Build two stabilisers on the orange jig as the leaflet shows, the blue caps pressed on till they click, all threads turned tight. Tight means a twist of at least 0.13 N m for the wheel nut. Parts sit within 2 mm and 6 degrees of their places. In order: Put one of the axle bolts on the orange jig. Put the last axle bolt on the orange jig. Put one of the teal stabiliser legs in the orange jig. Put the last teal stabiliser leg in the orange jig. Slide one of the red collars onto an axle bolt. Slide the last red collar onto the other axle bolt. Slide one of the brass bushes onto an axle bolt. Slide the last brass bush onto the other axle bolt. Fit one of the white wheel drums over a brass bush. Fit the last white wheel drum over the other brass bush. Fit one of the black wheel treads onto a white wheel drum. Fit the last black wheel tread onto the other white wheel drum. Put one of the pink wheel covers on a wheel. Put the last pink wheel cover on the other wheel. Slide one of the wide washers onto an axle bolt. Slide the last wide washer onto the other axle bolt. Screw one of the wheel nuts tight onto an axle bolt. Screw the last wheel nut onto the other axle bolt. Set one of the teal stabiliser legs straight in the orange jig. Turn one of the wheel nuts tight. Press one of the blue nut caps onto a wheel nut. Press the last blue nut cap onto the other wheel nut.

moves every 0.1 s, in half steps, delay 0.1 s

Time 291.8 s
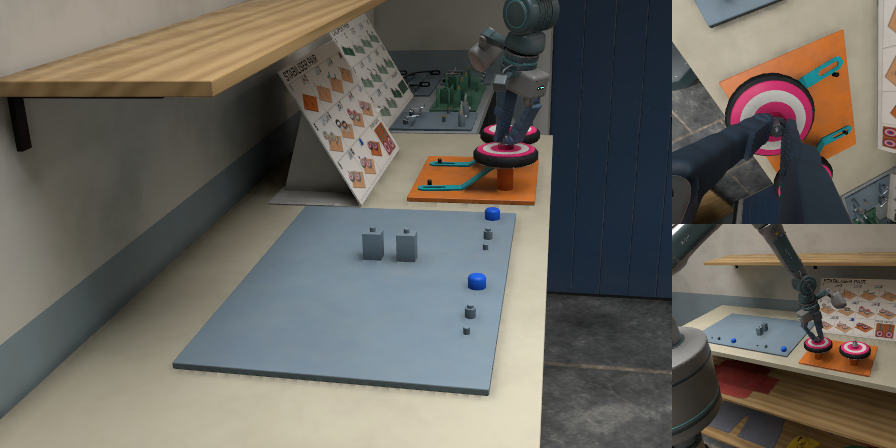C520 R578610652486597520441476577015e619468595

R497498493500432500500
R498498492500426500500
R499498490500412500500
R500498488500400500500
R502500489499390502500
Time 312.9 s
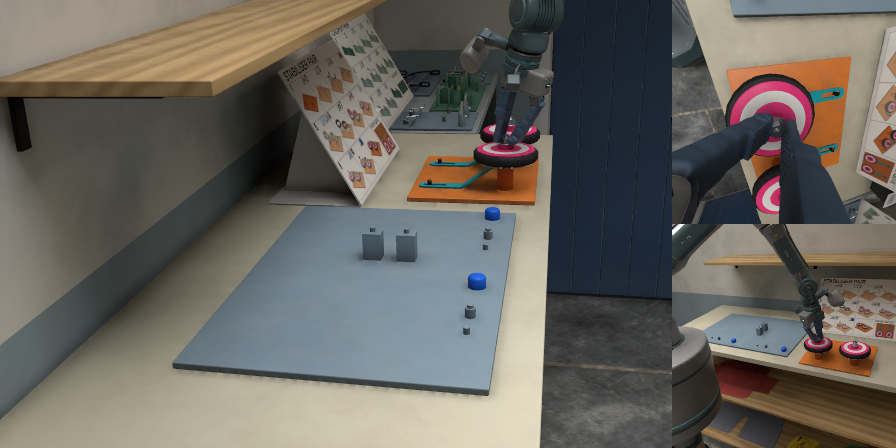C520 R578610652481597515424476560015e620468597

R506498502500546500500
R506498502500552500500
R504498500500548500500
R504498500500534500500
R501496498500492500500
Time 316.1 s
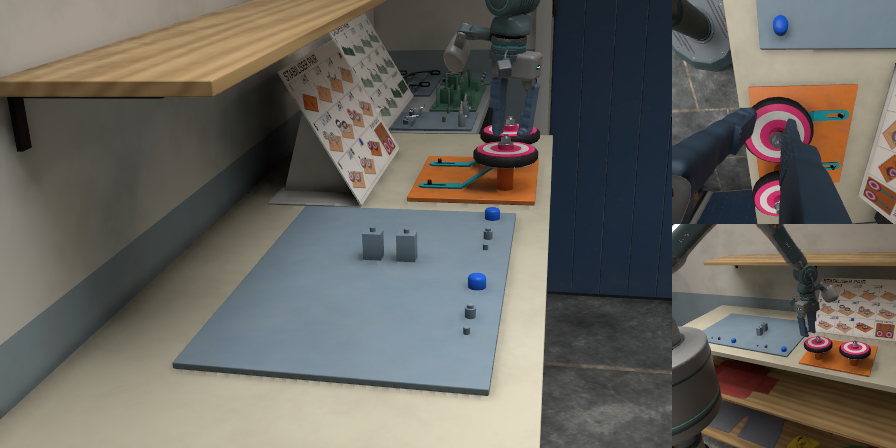C520 R575604641496600503412495547035e616466591

R488512445498426496500
R488514445498426499500
R488516445499426502500
R485520445499426502500
R485522445499424502500
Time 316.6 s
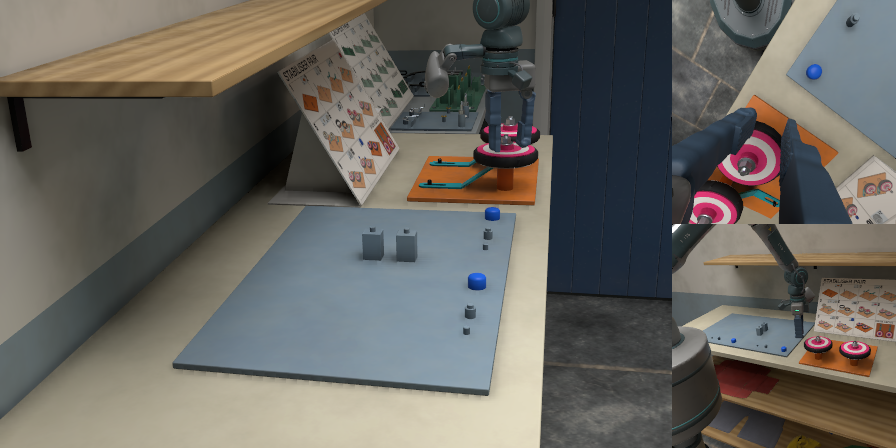C520 R573608629500600500400500491035e611466587

R485522445500424500500
R488524445499426502500
R486526444499426502500
R488530445496426502500
R485536445497426501500
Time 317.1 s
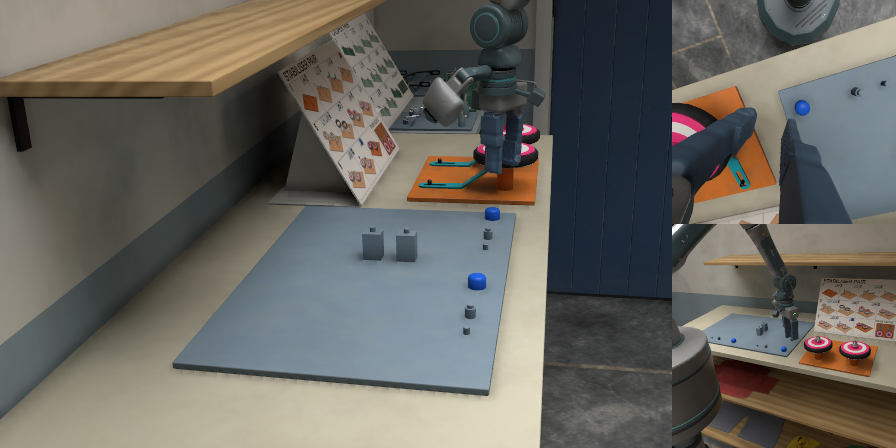C520 R568615614499600499431499427035e605468583

R488540449500432500500
R490540460503446499500
R496532473503466499500
R500518488500484500500
hold
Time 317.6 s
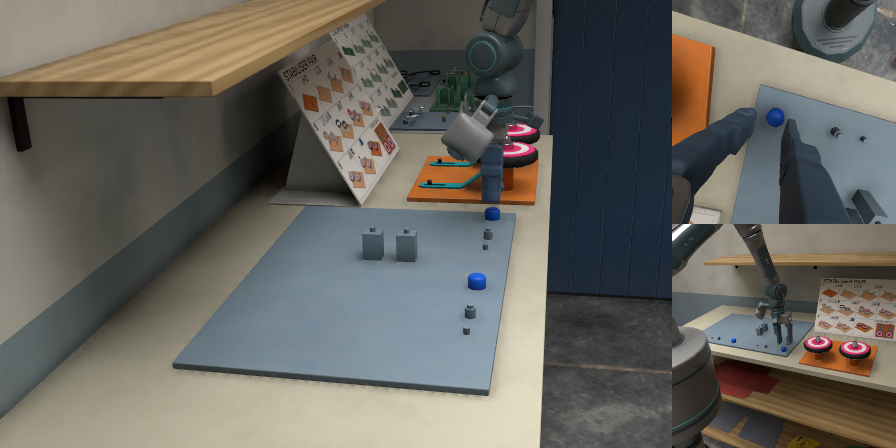C520 R565625604500600499476499403035e598473580

hold
hold
R501516498502502501500
R502534501
R503538502
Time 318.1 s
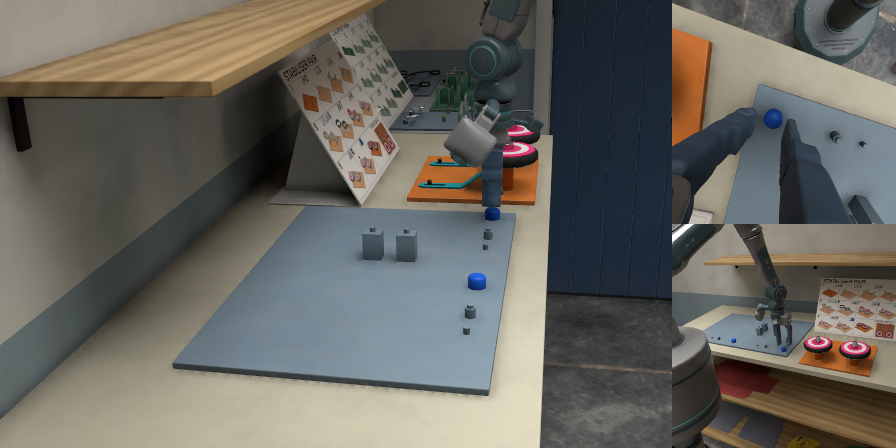C520 R565626604500600499478499402035e597475581

R502524504
R504510500
hold
hold
hold
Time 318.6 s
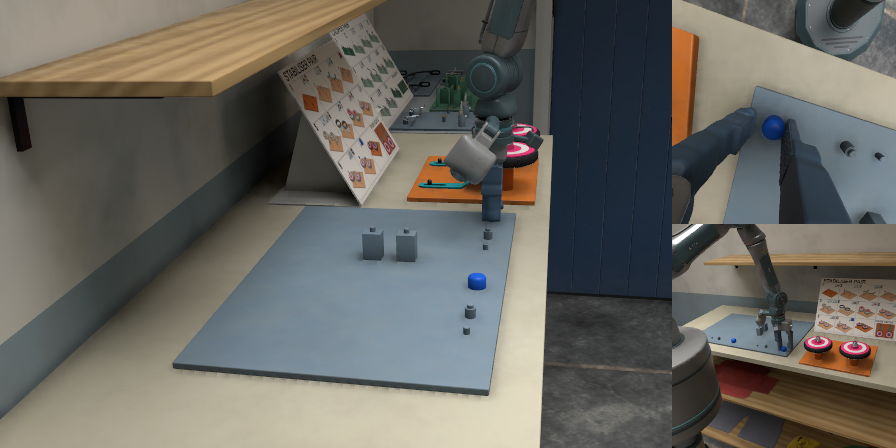C520 R566633604500600499478499403035e595480583

R501496498500500500465
hold
hold
hold
hold
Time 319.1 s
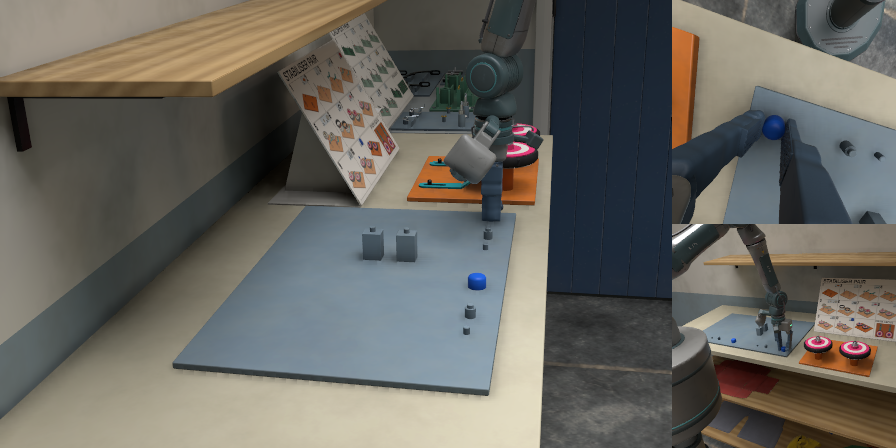C520 R566633604500600499478499403025e595480583

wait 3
R503472502
R503446509
R510420528
R518414550
R523418572
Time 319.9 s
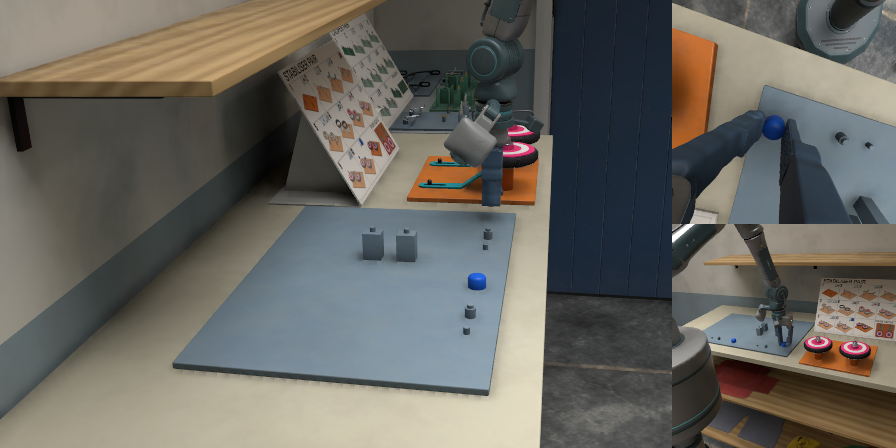C520 R566626606500600499478499403025e599473581

R524428585500500500500
R528440592
R530446598
R530454601
R532460602
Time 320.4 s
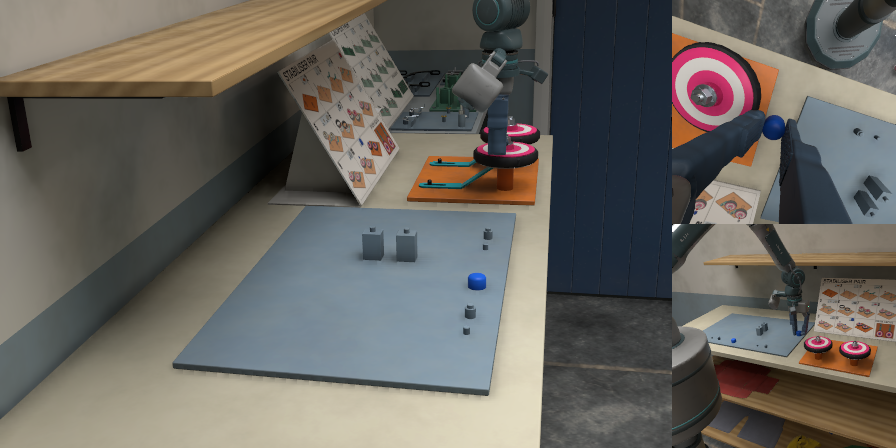C520 R572607628499600499478498403025e611466587

R534468603
R533472604
R531476606
R533482607
R533488607
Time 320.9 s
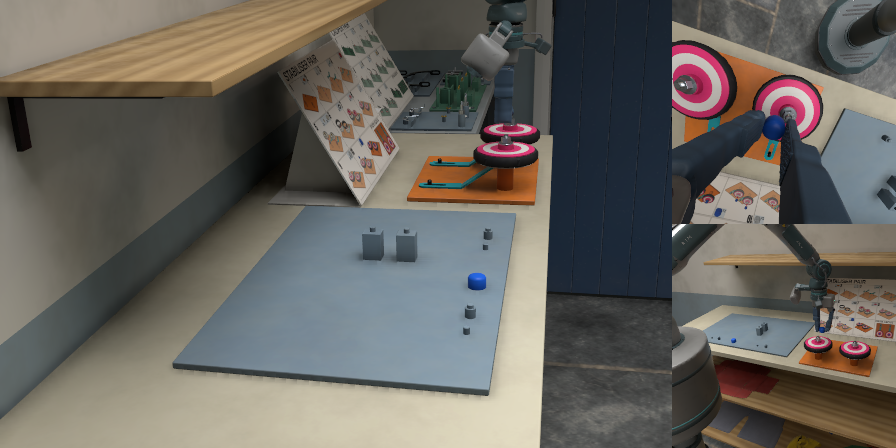C520 R578600651499600498478498403025e619470597

R534496605503500499500
R531506599
R529516588
R520526561
R512528534
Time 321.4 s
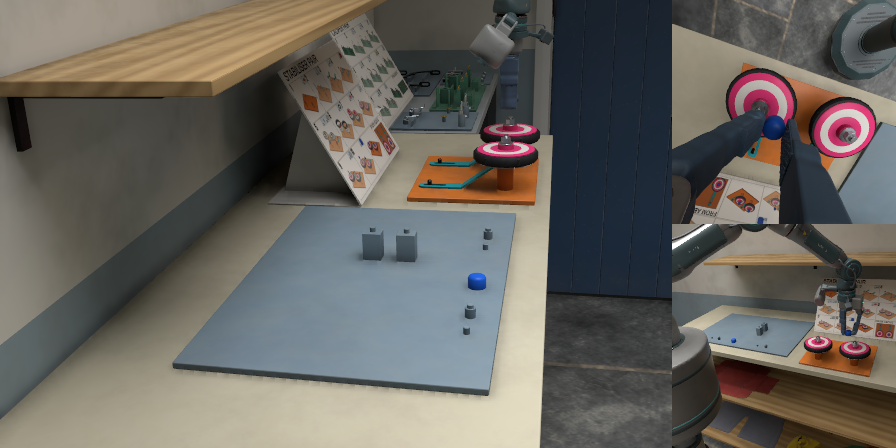C520 R586600680499600499478498402025e624484609

R505518510
R503504502
hold
hold
hold
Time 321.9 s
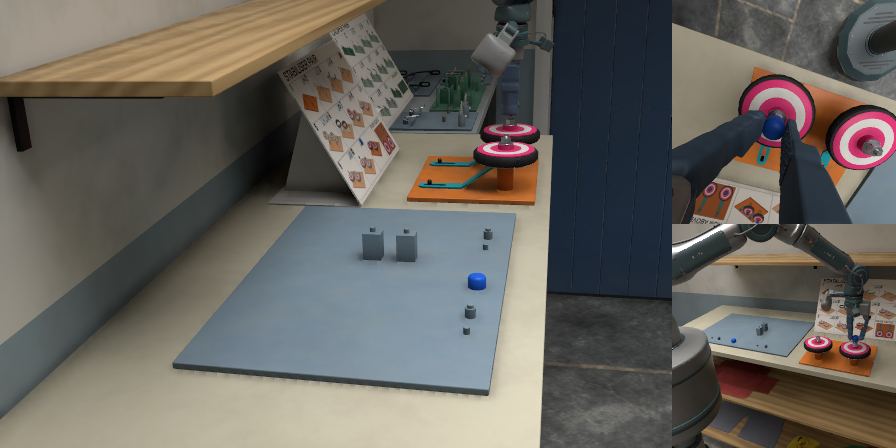C520 R587604685499600499478499402025e624489612

R502504497
R502510497
R502516497
R501516498
R502516497
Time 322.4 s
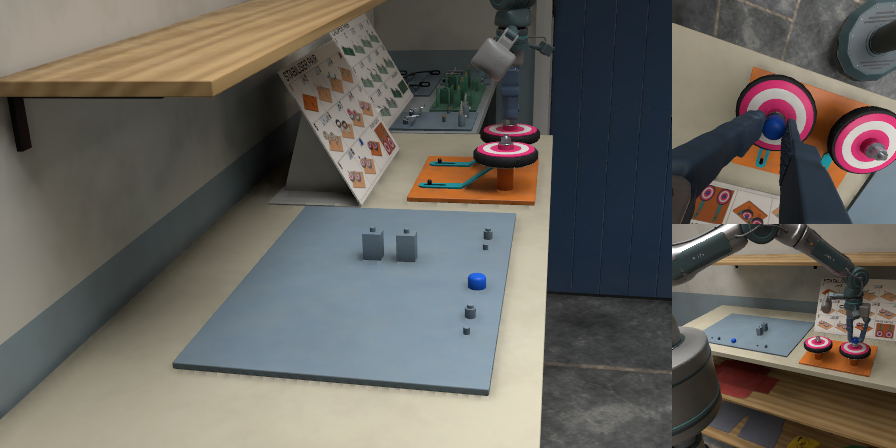C520 R587607685499600499478499402025e624491613

R501516498500500500500
R501516498
R501522498
R501522498
hold
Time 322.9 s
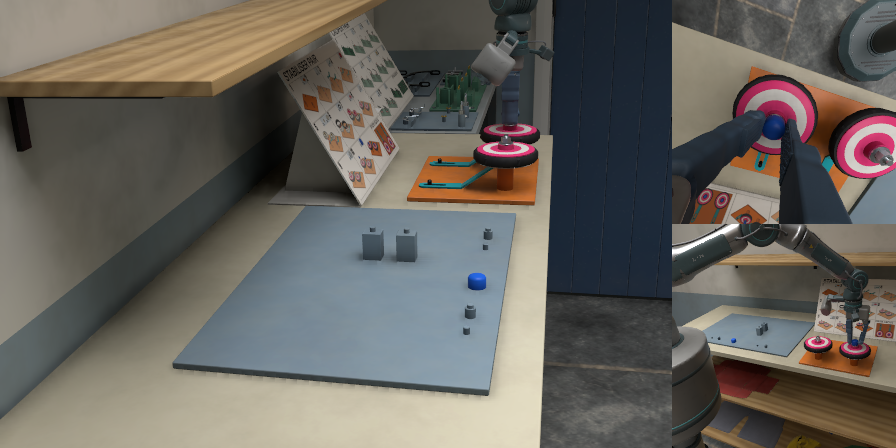C520 R587609685500600500478499402025e623493613

hold
R501510498
R501500498497500501510
R501496498
hold
hold
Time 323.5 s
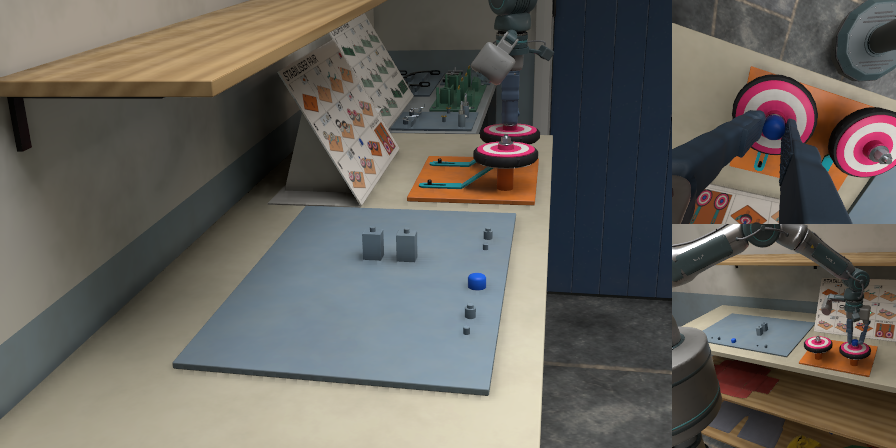C520 R587609685499600498478498403025e624493614

hold
hold
R504494498
R502484497
R500470488
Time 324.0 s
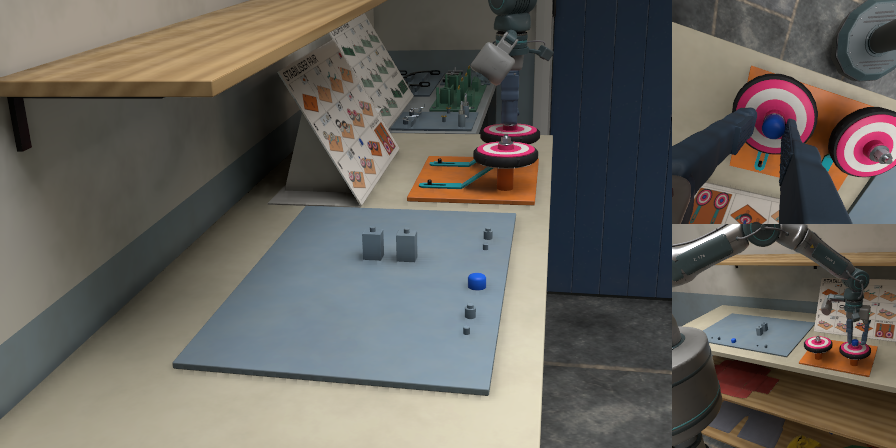C520 R587609685499600498478498403035e624492613

R493458462
R485456431
R475470403
R470486388
R470498381500500500500
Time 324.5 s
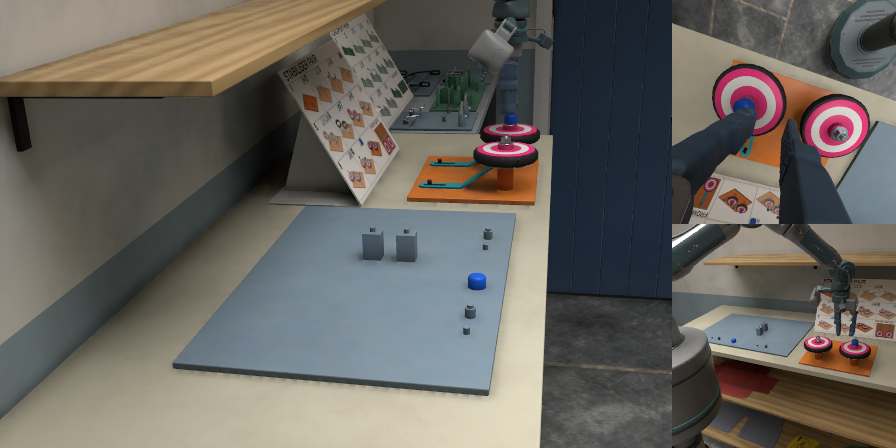C520 R584601670499600499478499403035e622480606

R471502379
R469506378
R469508378
R470510381
R470512381
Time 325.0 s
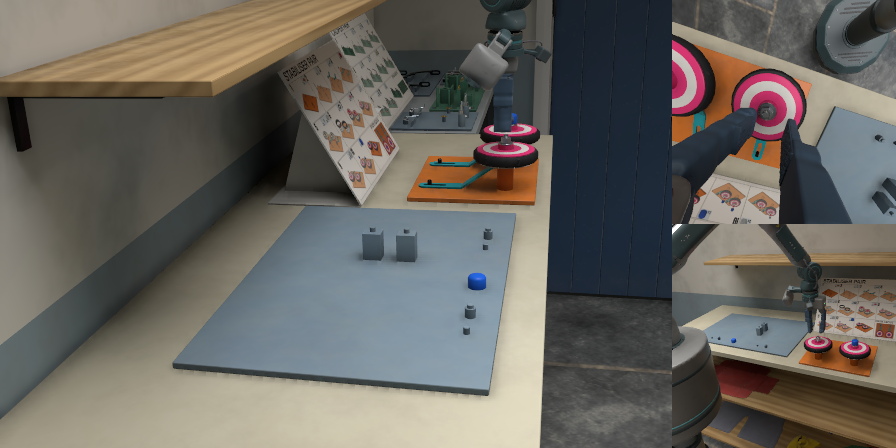C520 R577602643500600500478500403035e616467592

R470514381
R471514379
R471514379
R471516379
R470516381
